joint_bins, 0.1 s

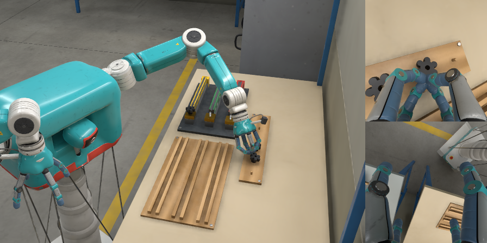R joints 115 81 -76 109 123 -104 -34, 374 -294 1145, 0 0 -100, 0 100 0, 126, tips 0 -73 123, 72 0 123, 0 72 123, -72 0 123. L joints 93 88 -108 98 -81 30 -8, 555 435 904, 54 -18 -82, 66 -50 55, 0, tips 0 5 116, 7 0 115, 0 -4 115, -7 0 115. Torso joints 386. Base. Camera 1140 -657 1871, -53 63 -56, 77 64 0

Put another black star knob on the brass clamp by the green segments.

128 128 128 128 128 128 128 255 128 128 128 128 128 128 128 128 128 128 128 128 128 128 128 128 128 128 128 0 128 131 132 133 128 134 128 123 134 123 128 134 128 128 128 128
